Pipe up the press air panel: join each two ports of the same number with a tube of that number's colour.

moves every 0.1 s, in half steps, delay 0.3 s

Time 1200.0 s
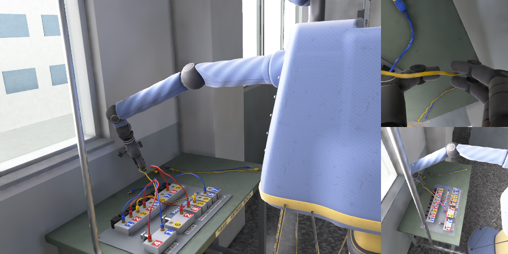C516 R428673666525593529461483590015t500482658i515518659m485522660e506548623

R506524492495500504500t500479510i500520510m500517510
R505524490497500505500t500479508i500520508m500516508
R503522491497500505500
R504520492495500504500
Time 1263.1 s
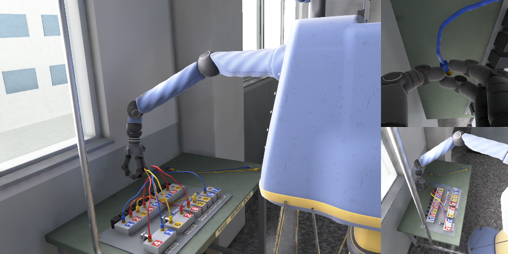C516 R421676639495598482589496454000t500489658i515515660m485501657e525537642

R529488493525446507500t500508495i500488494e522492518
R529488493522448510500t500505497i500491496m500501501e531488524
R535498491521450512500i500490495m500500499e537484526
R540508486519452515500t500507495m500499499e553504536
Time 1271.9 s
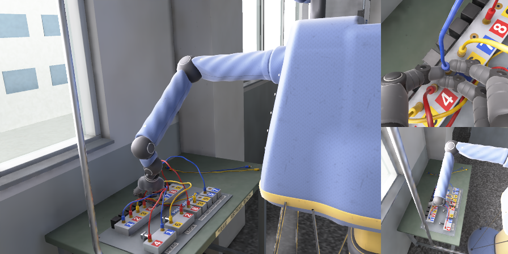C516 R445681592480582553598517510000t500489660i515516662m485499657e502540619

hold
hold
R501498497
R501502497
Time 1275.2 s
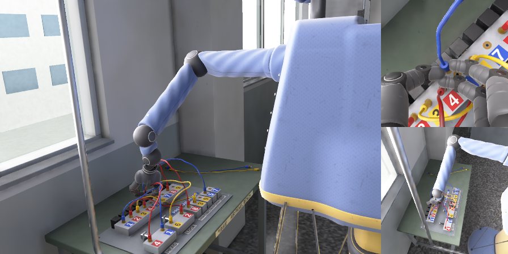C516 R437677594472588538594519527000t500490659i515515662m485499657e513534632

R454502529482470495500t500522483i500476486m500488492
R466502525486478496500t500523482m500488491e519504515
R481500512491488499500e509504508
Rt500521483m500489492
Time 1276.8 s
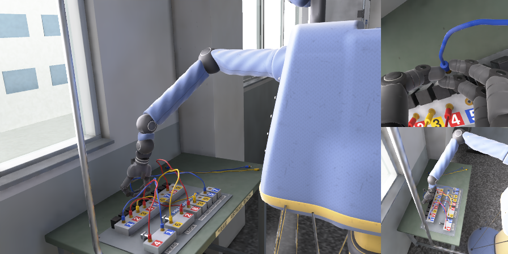C516 R428681600469595510583521552000t500490660i515515662m485500658e527535644

R506498494500500500500
R508504491
R508500493t500507496
R507494496
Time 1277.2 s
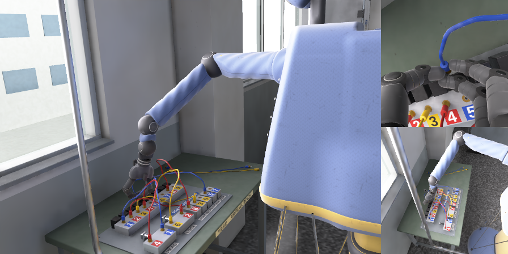C516 R429682598470595510582520553000t500489660i515515662m485500658e528539645

R508496493
R508496493t500507495
R508496493t500509494i500489495m500499499
R508496493t500510493i500488494
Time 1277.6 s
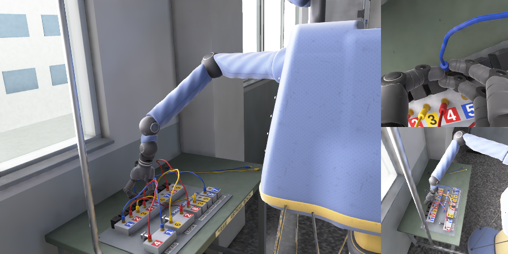C516 R431682598470595510582521553000t500489660i515515662m485500658e529539646

R508496491t500511492m500498498
R506496494t500512492i500486493m500497498
R505496494t500513491i500485492m500496497
Ri500484492
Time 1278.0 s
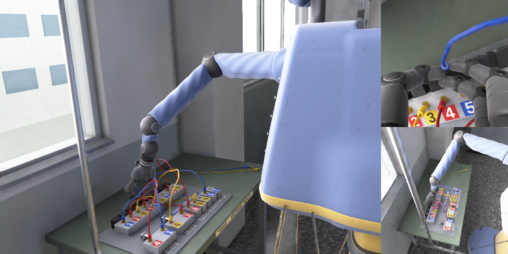C516 R432682597470595510582521553000t500489660i515516663m485500658e530539646

hold
hold
hold
hold
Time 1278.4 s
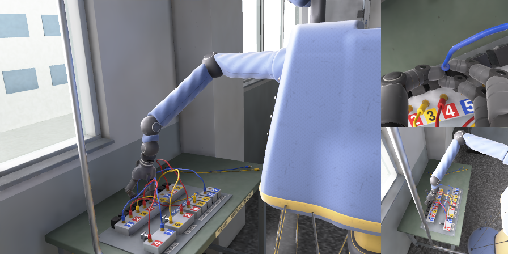C516 R432682597470595510582521553000t500489660i515516663m485500658e530539646

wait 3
Rt500519486i500479488m500492494
Rt500524481i500475484m500487491
Ri500474484
hold
R503498497m500488490
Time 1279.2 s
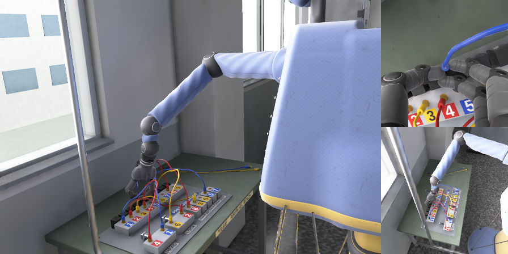C516 R432682597470595510582520553000t500489660i515516663m485499658e530539646

hold
hold
hold
R503494497
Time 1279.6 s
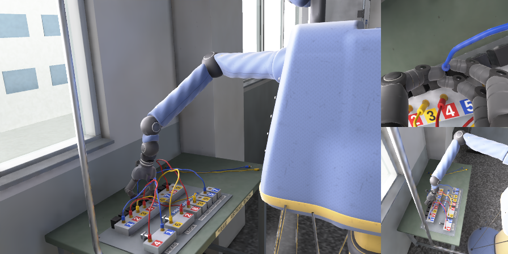C516 R432682597470595510582521553000t500489660i515516663m485498658e530539646

R503490497
R501486497
R503482497502502499500
R510482497507514502500
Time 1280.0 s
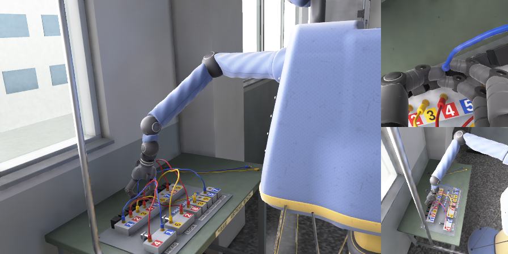C516 R432681597470595510582520553000t500489660i515517663m485498658e530538646

R516486497512526505500
R518486498516534503500t500520485i500476486m500490492
R519486500518536503500t500522483i500474484m500488491
R516488499518532503500i500475485
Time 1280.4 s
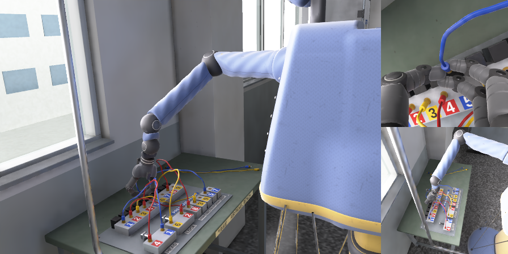C516 R434678597470594517587520545000t500491659i515516663m485498657e528537645

R515490500515524502500e458498465
R508492500508514500500
hold
Rt500520485i500477487m500490493
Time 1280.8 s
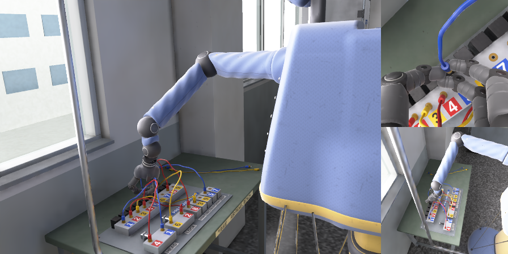C516 R438676598473590534595518526000t500491659i515516663m485498657e520537638

R501496497502500499500t500517488i500479489m500493495
R501496496t500513491i500482491m500496497
Rt500511493i500484492m500498498
hold
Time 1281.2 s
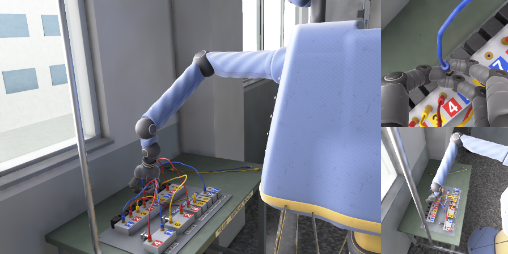C516 R438676598474590536595517524000t500491659i515516663m485498657e519536637

hold
hold
hold
hold
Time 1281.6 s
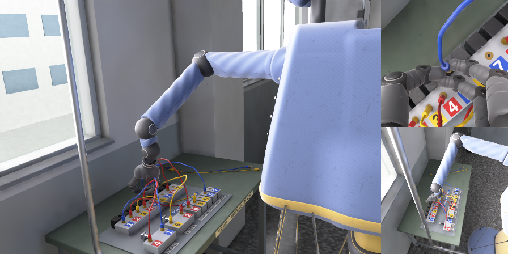C516 R438676598474590536595517525000t500490659i515516663m485499658e518536637

hold
hold
hold
hold
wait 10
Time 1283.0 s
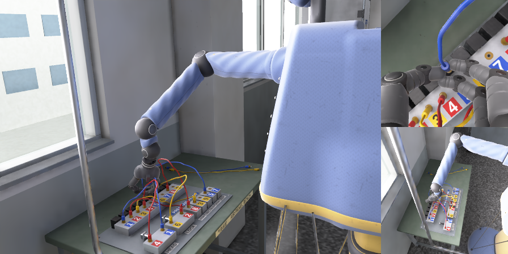C516 R438676598474590536595517525000t500491659i515516663m485500658e518536637

hold
hold
hold
hold
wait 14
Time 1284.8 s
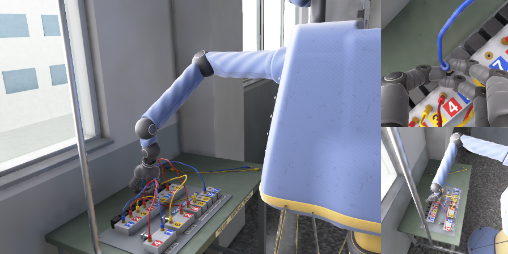C516 R438676598474590536595517525000t500491659i515516663m485500658e518536637

hold
hold
hold
hold
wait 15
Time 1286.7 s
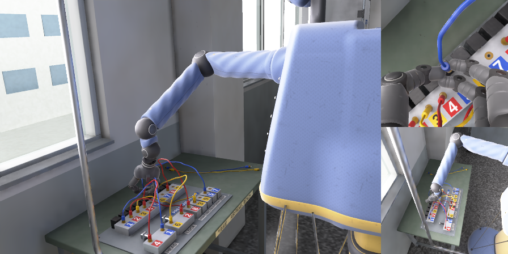C516 R438676598474590536595517525000t500491659i515516663m485500658e518536637

hold
hold
hold
hold
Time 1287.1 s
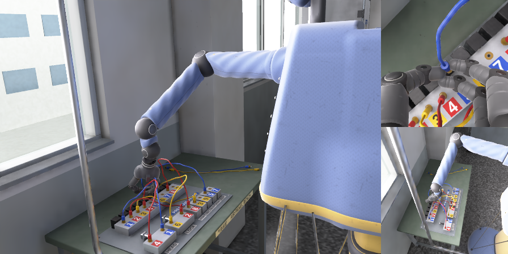C516 R438676598474590536595517525000t500491659i515516663m485500658e518536637

hold
hold
hold
hold
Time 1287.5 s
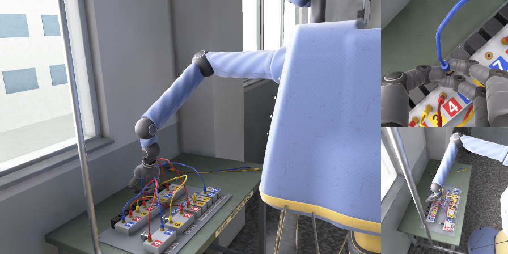C516 R438676598474590536595517525000t500491659i515516663m485500658e518536637

hold
hold
hold
hold
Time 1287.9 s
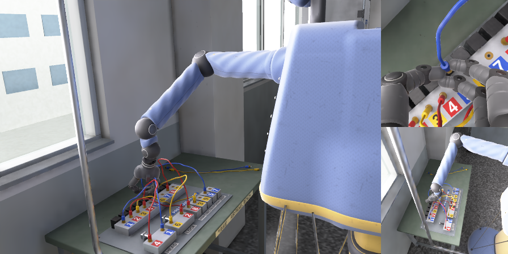C516 R438676598474590536595517525000t500491659i515516663m485500658e518536637

hold
hold
hold
hold
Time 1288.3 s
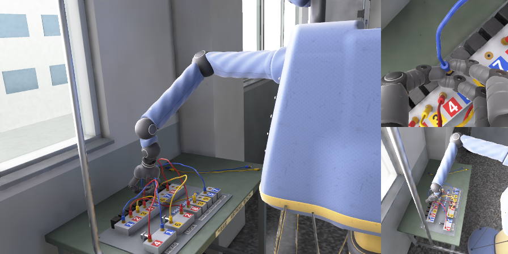C516 R438676598474590536595517525000t500491659i515516663m485500658e518536637

hold
hold
hold
hold
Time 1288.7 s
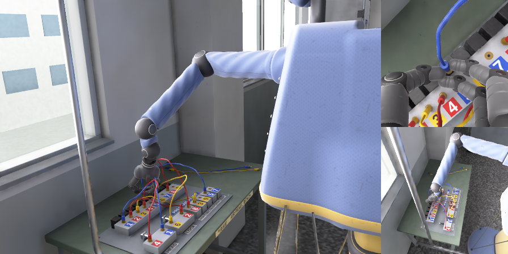C516 R438676598474590536595517525000t500491659i515516663m485500658e518536637

hold
hold
hold
hold
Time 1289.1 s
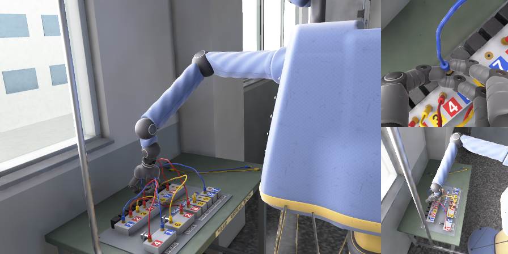C516 R438676598474590536595517525000t500491659i515516663m485500658e518536637

hold
hold
hold
hold
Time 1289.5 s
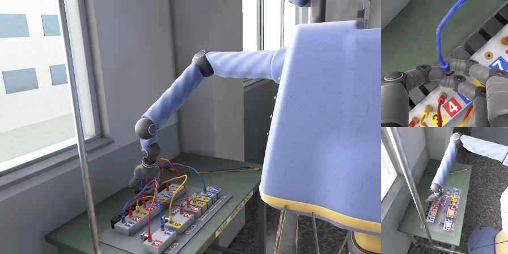C516 R438676598474590536595517525000t500491659i515516663m485500658e518536637

hold
hold
hold
hold
hold
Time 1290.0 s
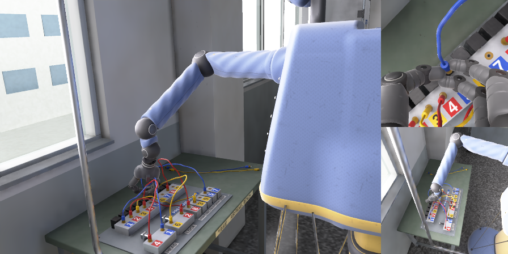C516 R438676598474590536595517525000t500491659i515516663m485500658e518536637

hold
hold
hold
hold
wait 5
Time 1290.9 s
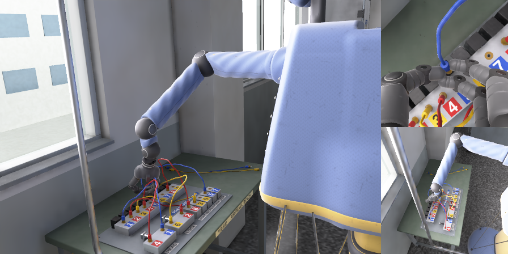C516 R438676598474590536595517525000t500491659i515516663m485500658e518536637

hold
hold
hold
R511502488506506505500
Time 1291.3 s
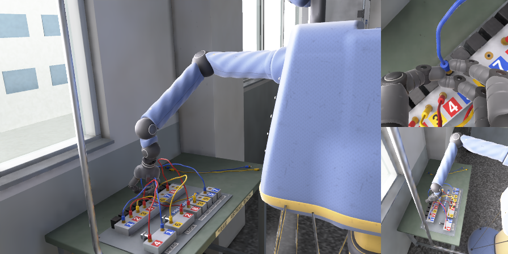C516 R438676598474590536595517525000t500491659i515516663m485500658e518536637

R522508476509512510500
R528514468514516512500t500512492m500495497
R530516468516518512500t500515489i500482490m500493495
R519518475513512508500t500517488i500480489m500492494
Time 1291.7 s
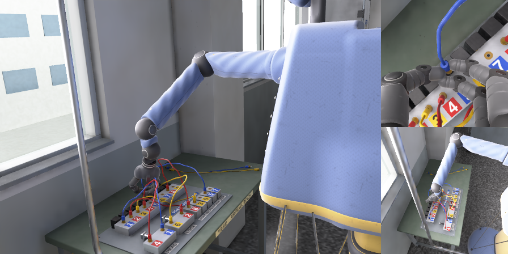C516 R440676597473588539596519522000t500490659i515516663m485500658e516538635

R508518487508506504500t500519486i500478488m500490493
R505510494t500518486
Rt500515489i500481490m500493495
R501496497t500512492i500484492m500496497
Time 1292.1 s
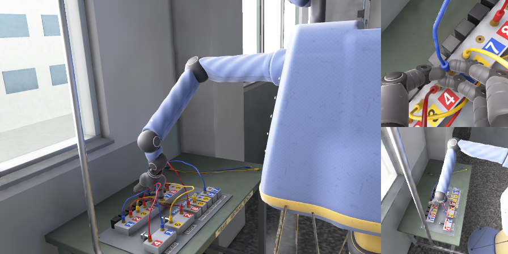C516 R444680592471582549596525515000t500491659i515516662m485499658e509544627

Rt500511492i500485492
Rm500497497
hold
hold
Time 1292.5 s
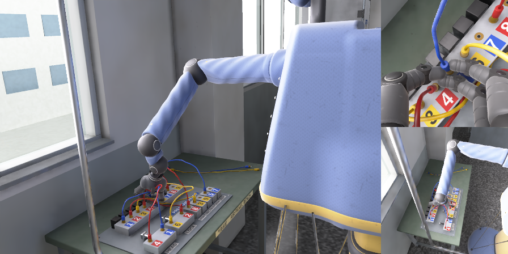C516 R445681592471582549596525514000t500491659i515516663m485499658e508544627

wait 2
R501498497
R500498500
R499500504495502497500
R497502505492502496500
R499500503495500497500
